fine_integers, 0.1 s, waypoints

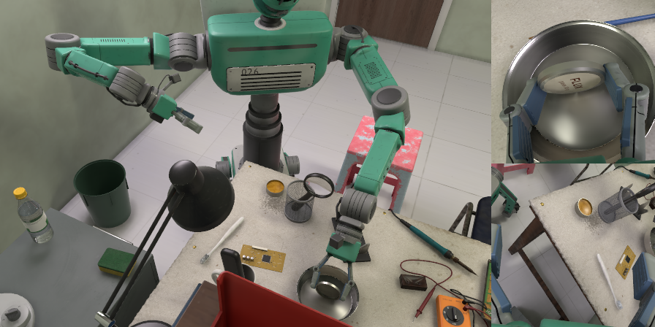R 358 -257 950, 10 79 -60, 90 18 39, 116. L 818 34 785, 67 -43 -60, -54 -84 0, 60. Camera 1299 -233 1710, -71 9 -70, 11 99 1
35776,-25717,95015,-13992,-20720,-11175,11600,81808,3375,78501,25020,-7275,12493,5998

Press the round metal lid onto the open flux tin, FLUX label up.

35791,-25665,95022,-13996,-20728,-11167,11600,81670,3408,79701,24911,-7323,12581,5026
